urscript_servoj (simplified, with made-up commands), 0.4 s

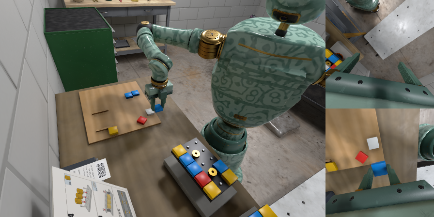R joints 83 91 -78 136 119 -104 27, 334 -371 107, -1 0 -100, -77 63 1, 37. L joints 104 58 -71 94 -145 145 159, 506 355 257, 0 0 -100, 0 100 0, 110. Torso joints 262. Base. Camera 882 -148 625, -70 -25 -67, -40 91 7
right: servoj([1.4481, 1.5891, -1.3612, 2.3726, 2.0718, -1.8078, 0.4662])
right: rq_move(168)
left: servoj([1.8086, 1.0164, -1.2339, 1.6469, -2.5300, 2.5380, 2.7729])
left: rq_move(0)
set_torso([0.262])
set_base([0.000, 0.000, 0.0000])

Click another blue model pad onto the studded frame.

right: servoj([1.5817, 1.2170, -1.3663, 2.2668, 2.2144, -2.0048, 0.7908])
right: rq_move(192)
left: servoj([1.8117, 1.0170, -1.2343, 1.6458, -2.5294, 2.5399, 2.7705])
set_torso([0.261])
set_base([0.000, 0.000, 0.0001])
